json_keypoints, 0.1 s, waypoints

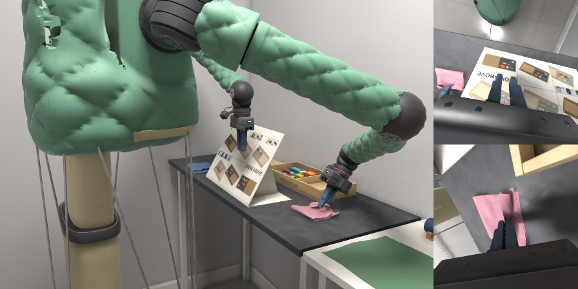R 663 -77 27, -56 4 -83, 83 -5 -56, 3. L 473 173 208, 0 0 -100, 6 100 0, 16. Base. Camera -260 -1079 537, 44 87 -21, 89 -45 -1
{"right": {"points": [729.8, -81.8, 126.7, 653.1, -76.2, 33.8, 672.3, -77.4, 20.8]}, "left": {"points": [473.0, 173.7, 327.6, 474.1, 190.9, 207.5, 472.1, 155.2, 207.7]}, "base": [0.0, 0.0, 0.000]}

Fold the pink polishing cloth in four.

{"right": {"points": [729.2, -81.8, 127.4, 647.3, -75.8, 38.0, 677.4, -77.6, 17.7]}, "left": {"points": [472.9, 173.6, 327.6, 474.0, 190.8, 207.5, 472.0, 155.0, 207.7]}}
